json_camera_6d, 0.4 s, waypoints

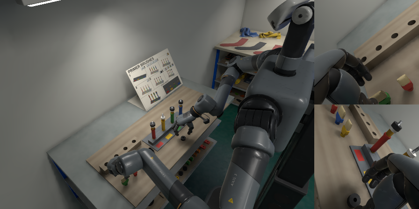R 142 154 1092, 5 78 63, -100 1 6, 46, tips 17 16 123, 26 78 124, 6 78 125, -13 40 67. L -155 306 882, 6 77 63, 75 38 -53, 34, tips 17 -22 123, 26 -72 125, 6 -72 124, -13 -41 66. Camera 875, -6 -78 -63
{"right": {"position": [0.142, 0.154, 1.092], "rotation": [-0.040, 0.630, -0.776, -0.998, 0.013, 0.063], "gripper": 0.046, "thumb": [0.017, 0.016, 0.123], "index": [0.026, 0.078, 0.124], "middle": [0.006, 0.078, 0.125], "ring": [-0.013, 0.040, 0.067]}, "left": {"position": [-0.155, 0.306, 0.882], "rotation": [0.656, -0.508, 0.558, 0.753, 0.384, -0.534], "gripper": 0.034, "thumb": [0.017, -0.022, 0.123], "index": [0.026, -0.072, 0.125], "middle": [0.006, -0.072, 0.124], "ring": [-0.013, -0.041, 0.066]}}

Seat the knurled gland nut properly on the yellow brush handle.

{"right": {"position": [0.146, 0.170, 1.103], "rotation": [-0.041, 0.629, -0.777, -0.998, 0.013, 0.063], "gripper": 0.040, "thumb": [0.017, 0.021, 0.123], "index": [0.026, 0.076, 0.124], "middle": [0.006, 0.075, 0.124], "ring": [-0.013, 0.040, 0.066]}, "left": {"position": [-0.155, 0.305, 0.882], "rotation": [0.656, -0.508, 0.558, 0.753, 0.384, -0.534], "gripper": 0.033, "thumb": [0.017, -0.022, 0.123], "index": [0.026, -0.072, 0.124], "middle": [0.006, -0.072, 0.125], "ring": [-0.013, -0.041, 0.066]}}
